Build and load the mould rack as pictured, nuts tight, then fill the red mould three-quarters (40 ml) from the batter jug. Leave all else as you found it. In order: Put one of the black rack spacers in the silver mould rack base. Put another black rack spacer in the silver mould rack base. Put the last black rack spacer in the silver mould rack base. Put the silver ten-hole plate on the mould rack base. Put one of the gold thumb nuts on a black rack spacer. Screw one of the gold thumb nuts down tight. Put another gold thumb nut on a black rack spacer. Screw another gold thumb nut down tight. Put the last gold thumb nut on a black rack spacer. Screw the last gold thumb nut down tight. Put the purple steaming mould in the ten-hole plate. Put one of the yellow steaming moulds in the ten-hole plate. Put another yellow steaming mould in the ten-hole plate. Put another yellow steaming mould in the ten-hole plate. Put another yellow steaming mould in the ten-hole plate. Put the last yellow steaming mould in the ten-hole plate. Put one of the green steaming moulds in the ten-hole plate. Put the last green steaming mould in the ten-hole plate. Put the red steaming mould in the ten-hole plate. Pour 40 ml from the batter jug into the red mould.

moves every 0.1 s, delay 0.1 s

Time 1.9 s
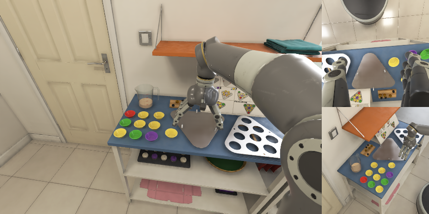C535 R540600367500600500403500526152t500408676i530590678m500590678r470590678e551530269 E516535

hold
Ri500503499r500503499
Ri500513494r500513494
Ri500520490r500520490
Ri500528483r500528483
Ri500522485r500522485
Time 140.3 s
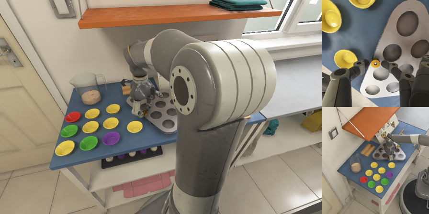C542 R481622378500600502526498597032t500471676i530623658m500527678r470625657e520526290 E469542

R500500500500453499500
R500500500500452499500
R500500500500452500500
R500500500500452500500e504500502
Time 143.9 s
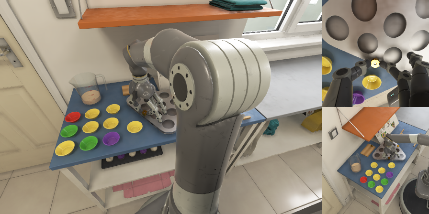C542 R481622377502600499586498449021t500476675i530595676m500521677r470595677e520526292 E469542

R499500499500548500500
R499499499500548501500
R499499499500543501500t500505499m500493498
R499499499500525500500t500501500m500498500
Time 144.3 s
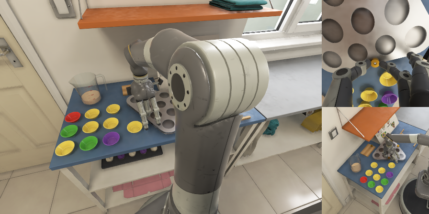C542 R481622377500600498532498405021t500476675i530595676m500520677r470595677e520526292 E469542

Rt500499500m500501500
Rt500498500m500502500
Rt500497500m500503500
R500500500500500500500
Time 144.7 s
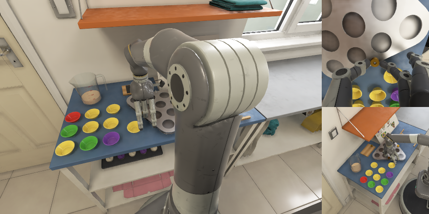C542 R481622377500600498525498403027t500473676i530595677m500523677r470595677e520526292 E469542

hold
Ri500512494m500502500r500512493
R500500500500495500500i500517491m500503500r500517491
R500500500500477500500t500499500i500517490r500519489
R500500500500460500500i500516489r500517488
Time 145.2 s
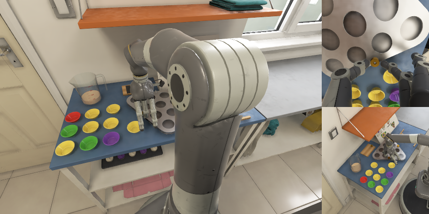C542 R481622377501600498533498406030t500472676i530607670m500526678r470608670e520526292 E469542

R500500500500454500500i500514490r500511491e504500501
R500500500500452500500i500511491r500509492
R502500501500452500500r500506495
R500500500500452500500i500503497
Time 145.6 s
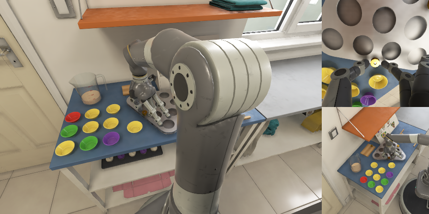C542 R481622377502600499591498458032t500471676i530621660m500527678r470623658e521526292 E469542

R500499500500453500500i500503497
R500499500500453500500
R500500500500452500500
R500500500500452500500i500503497
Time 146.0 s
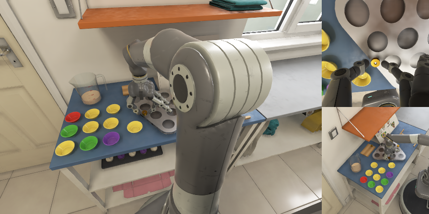C542 R481622377502600501595498530032t500471676i530620661m500527678r470625657e520526291 E469542

R500500500500453500500
R500500500500453500500i500503497
R500500500500452500500i500503497
R500500500500452500500i500503497
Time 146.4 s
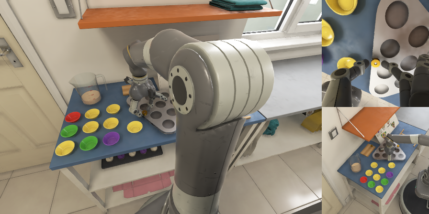C542 R481622377501600502550498586032t500471676i530618663m500527678r470624657e520526290 E469542

R500500500500453500500i500507494e504500500
R500500500500453500500
R501500500500452500500
R499500500500452500500i500503497
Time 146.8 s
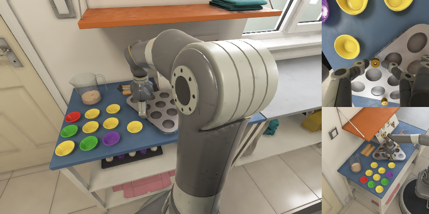C542 R481622377499600502479498598032t500471676i530624658m500527678r470624657e521526290 E469542

R500499500500453500500
R500500500500453500500
R500500500500452500500
R500500500500452499500
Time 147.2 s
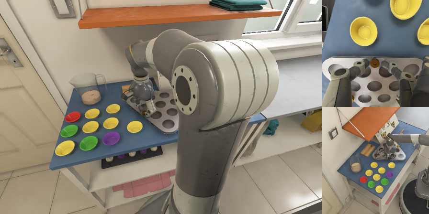C542 R481622377498600501419498558032t500471676i530625657m500527678r470624657e521526290 E469542

R500500500500452499500e506501504
R500500500500452500500
R501500500500455500500t500504500m500498501
R499500499500471500500t500505500m500496501
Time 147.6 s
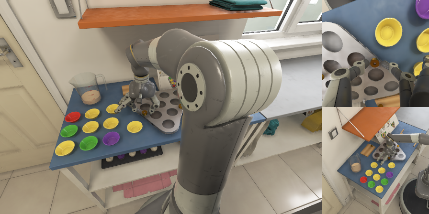C542 R481622377498600500401498490032t500471676i530625657m500526678r470624657e523526291 E469542

Rt500505500m500496500
R500501500t500501500m500498500
R500501500500503500500t500505498i500498502m500494497r500498502
R500500500500518500500t500511496i500493506m500485494r500493506
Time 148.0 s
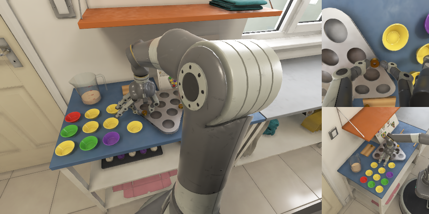C542 R481622377498600500402498481026t500474676i530625657m500523678r470624657e523526292 E469542

R500500500500536500500t500518493i500493506m500476489r500493506
R499500500500545500500t500520492i500492506m500472488r500492506
R499499500500547500500i500492506m500473488r500492506
R500499500500547500500t500520492i500492506r500492506
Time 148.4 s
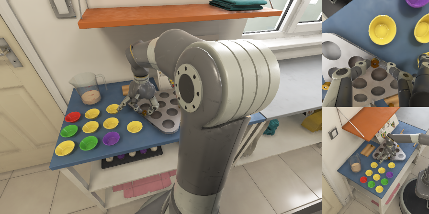C542 R481622377499600501410498544020t500476675i530615664m500519676r470615665e522526290 E469542

R500500500500546500500i500492505r500492505
R500500500500546500500i500492505r500492505
R500499500500546501500i500492505m500473488r500492505
R500499499500546501500i500492505r500492505
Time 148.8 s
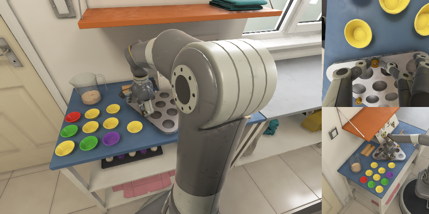C542 R481622378499600502452498588020t500476675i530607670m500519676r470607670e521526290 E469542

R500500499500546500500i500492505r500493504
R500500499500546500500
R500499499500546500500
R500499499500546500500e502500502
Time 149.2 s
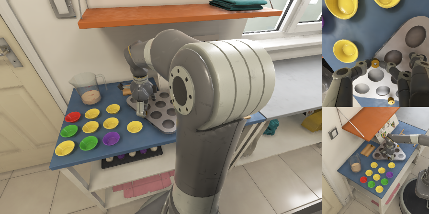C542 R481622378500600502521498598020t500477675i530599675m500520677r470599675e520526290 E469542

R500500499500546500500t500518493i500501499m500471487r500498501
R500500499500546500500
R500500499500546500500
R500500499500546500500i500498501
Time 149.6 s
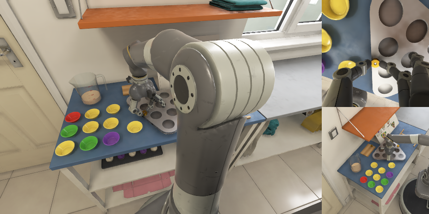C542 R481622378502600501585498553020t500477675i530599675m500520677r470598675e520526291 E469542

R500499498500546500500
R500500498500546500500
R500500498500547501500
R500500498499547501500
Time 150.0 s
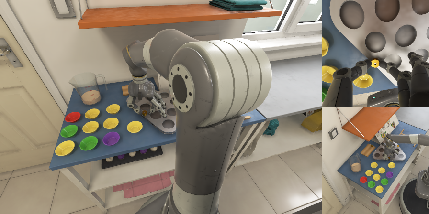C542 R481622377502600501600498494020t500477675i530597676m500520677r470597676e520526291 E469542

R499500498499546500500
R499500498500546500500
R500500500500547500500
R500501500500547500500
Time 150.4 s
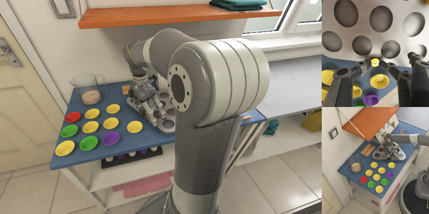C542 R481621377501600499565498424015t500478675i530597676m500516675r470597676e520526291 E469542

R501503501500544500500t500516494m500480492r500499500
R501505501499528500500t500509497i500500499m500483493r500500499
R501505501499511500500i500501499m500483492
Rt500508497i500501499m500482492
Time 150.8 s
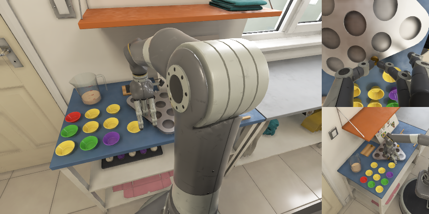C542 R481621377500600498527498404005t500485672i530596676m500514675r470597675e519526291 E469542

Rt500509496m500481491
Rm500480491r500500501
Rt500504498i500506497m500487494r500506498
Rt500494502i500516491m500501500r500515491
Rt500486504i500521487m500513503r500517489
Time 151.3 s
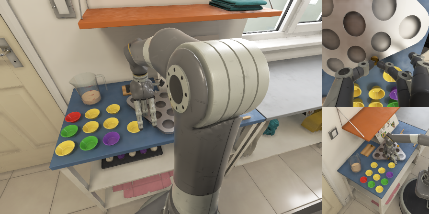C542 R481621377500600498527499404006t500485672i530603672m500514674r470603672e519526291 E469542

Rt500484504i500522485m500515504r500516489
Rt500481505m500517504r500515489
Rt500479505m500507501r500510492
Rt500479505m500502500
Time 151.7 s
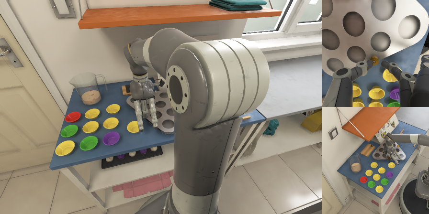C542 R481622377500600498526498404034t500472675i530624658m500529678r470623659e519526291 E469542

R500502501t500491502m500499500
R496493500500499500500t500502500
R489487500500497500500t500506499m500499500e502500502
R475489501500494499500t500506499e503502511
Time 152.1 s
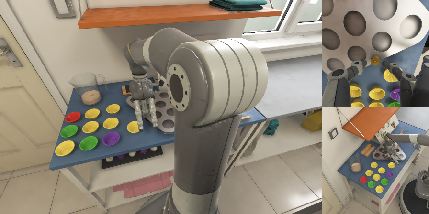C542 R479619377500600498529498404039t500466677i530624657m500529678r470624657e520526292 E469542

R461497502500492499500e502505523
R451501503500488500500
R452501505500484501500
R467501513500473501500
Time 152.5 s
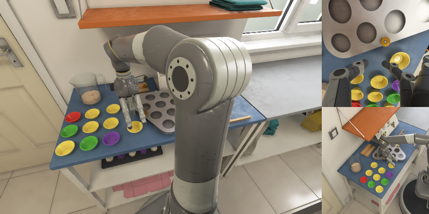C542 R460618378501600498545498411036t500469676i530624657m500529678r470624657e519529304 E469542

R485501520500462500500
R500501524500457501500e507511526
R507501525500457501500e511510523
R511501526501457501500e510510521
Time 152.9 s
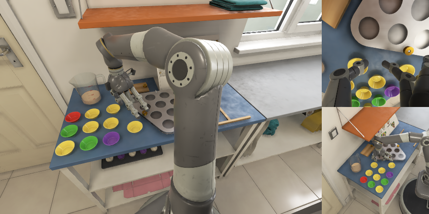C542 R457619388502600498589498454036t500469676i530624657m500529678r470624657e521534317 E469542

R510501525501456500500e509510519
R510501525501456500500e509511520
R510501526500456500500e509512520
R510501525500456500500e508513520
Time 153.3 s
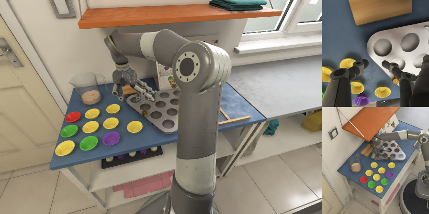C542 R461619399502600500598498520036t500469676i530624657m500529678r470624657e525539326 E469542

R510501525500456500500e508513519
R510501525500456500500e507514518
R510501526500456500500e506514518
R509501525501457500500e506514517
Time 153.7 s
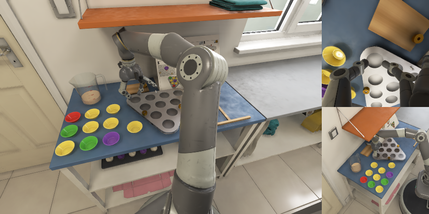C542 R466620411501600501563498578036t500469676i530624657m500529678r470624657e528545334 E469542

R510501524501458500500e505514516
R510501524500458500500e503515516
R509501524500458500500e504517518
R509501524500459500500e503518518
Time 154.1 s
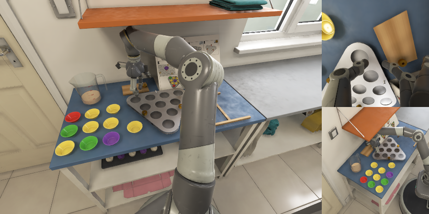C542 R469620420500600502511498599036t500469676i530624657m500529678r470624657e530550340 E469542

R510501524501460500500e499516516
R509501523501460500500e496514514
R509501522500461499500e495516514
R508501522500462499500
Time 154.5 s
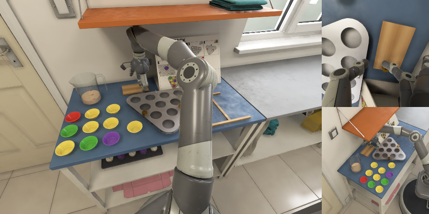C542 R474620432499600501445498584036t500469676i530625657m500529678r470624657e529560349 E469542

R506501521501464500500
R504500518501468500500
R502500514500476499500
R499501509500484500500
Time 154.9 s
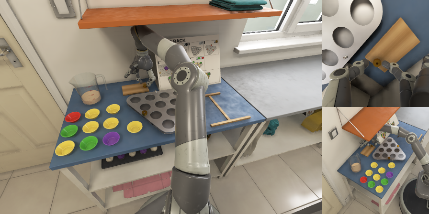C542 R475620440498600500413498549036t500469676i530625657m500529678r470624657e524566354 E469542

R500500504501493500500
R501499501
hold
R500500500500500500500
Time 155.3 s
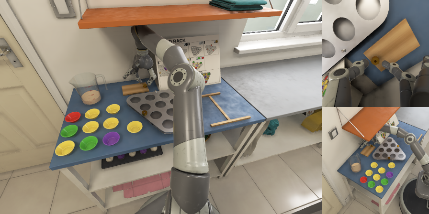C542 R475621441498600501410498543036t500469676i530625657m500529678r470624657e523566354 E469542

hold
hold
R500506501
R500511503
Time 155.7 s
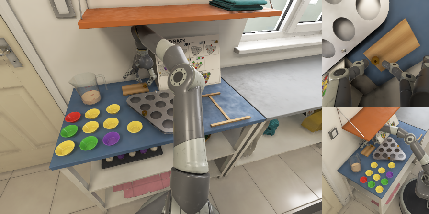C542 R475621441498600501410498543036t500469676i530625657m500529678r470624657e523566355 E469542

R500513502
R499511500
R500506500
R500502500t500504500m500496500
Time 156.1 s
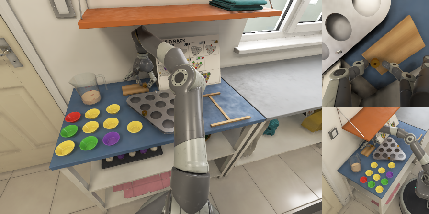C542 R475626442498600501410498543036t500469676i530625657m500528678r470624657e524567355 E469542

Rt500505500m500495500
Rt500505500
Rt500501500m500495500
Rt500501500m500499500
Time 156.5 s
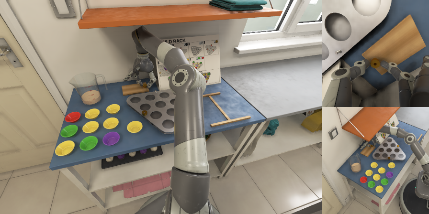C542 R475626442498600501410498543028t500472676i530625657m500523678r470624657e524567355 E469542

Rt500504499i500498501m500496499r500498502
Rt500507498i500494505m500492497r500493506
Rt500509497i500493506m500490496r500493506
R500499500i500492506r500492506
R500492500t500505499i500492506m500495499r500492506
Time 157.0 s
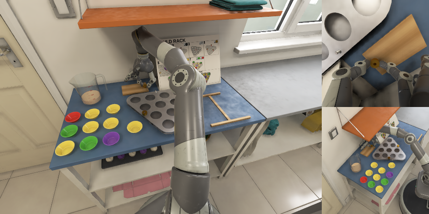C542 R475626442498600501410498543022t500475676i530620661m500520677r470619661e524568355 E469542

R500485499500499500500t500503500i500492506m500498500r500492506
R500483496500496500500i500492505r500492505
R502485492500492500500i500493505m500496499r500494504e505493495
R505491483500485500500t500503499i500495503m500495499e517488490
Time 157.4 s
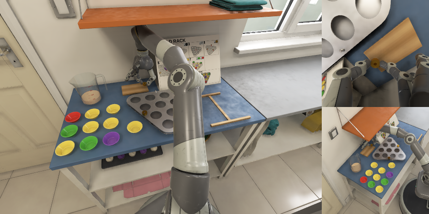C542 R475621441498600501409498541023t500475676i530610668m500521677r470610668e523566354 E469542

R509497477500477499500t500504499i500496502m500493498r500496502e525484485
R515499476500470499500t500505499i500496502m500492498r500495503e528484483
R522499479499467500500t500506498i500494503m500491497r500494503e528487484
R526499487499470500500i500493504m500490497r500493504e523492488
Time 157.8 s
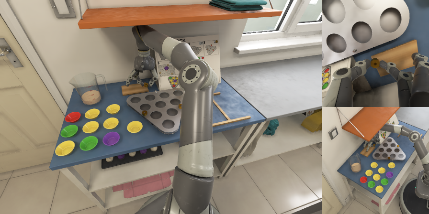C542 R481619431498600501400498502022t500475676i530604672m500521678r470604672e536559347 E469542

R525499495499476500500t500507497i500493503m500489496r500494503
R519499499499483500500i500495502r500494503
R513500499499489500500t500508498i500497501
R506500499500494500500
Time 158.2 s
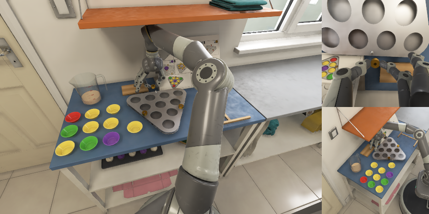C542 R490619429498600500404498471021t500476675i530596675m500521677r470597675e541557344 E469542

hold
Rt500506498i500499501m500490497r500499500
Rt500504499i500501500m500494498r500501499
Rt500503499i500505498m500495499r500505497
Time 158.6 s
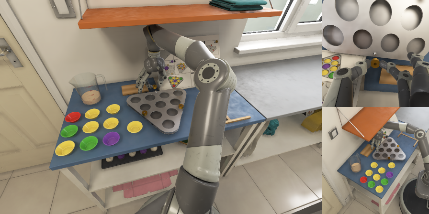C542 R491619429498600500406498465021t500476676i530595676m500521678r470595676e542557344 E469542

R502501496i500508496r500508496
R503501491i500508496r500509496
R504500490i500506496m500494498r500507497
R503501492
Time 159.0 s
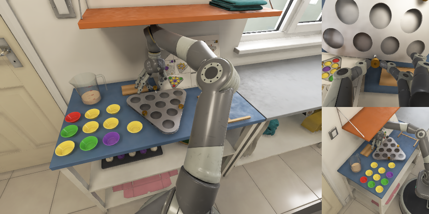C542 R492619426498600500406498466022t500476676i530604672m500521678r470605671e544555342 E469542

R502503495
R501504498i500502499r500501499
R500504500
R500505500t500504499m500493498
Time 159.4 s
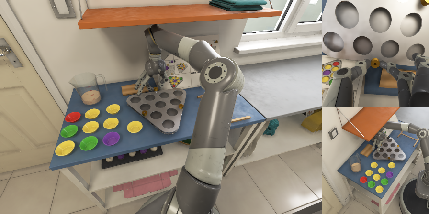C542 R493621425498600500406498466022t500476676i530606670m500521678r470606670e546555341 E469542

R500505500t500503499m500494498
R500506500500503500500
R500504500500516500500e502502500
R500500500500531500500t500504499e501499498
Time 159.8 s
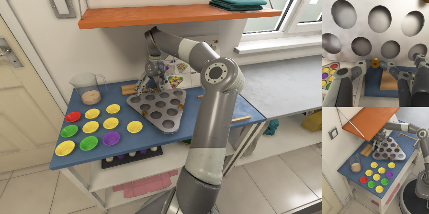C542 R493622424498600500403498476022t500475676i530607670m500521677r470607670e546555341 E469542

R500500500500538500500t500505499i500498501m500493498r500498501
R500500500500537500500t500506498i500496503m500492497r500496503
R500500500500523500500i500493504m500491497r500493504
Rt500507498i500492504m500490497r500493504
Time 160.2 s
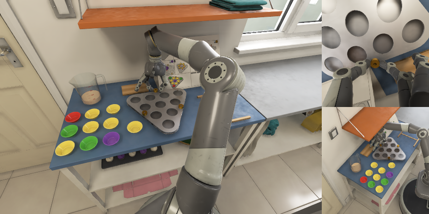C542 R493622424498600500403498522022t500476676i530604671m500520677r470605672e545554340 E469542

Rt500506498m500491497
Rt500504499m500495499r500497501
Rt500503499i500501500m500497499r500501500
R500499500t500501500m500499500r500501499
R500498500t500499500m500501500
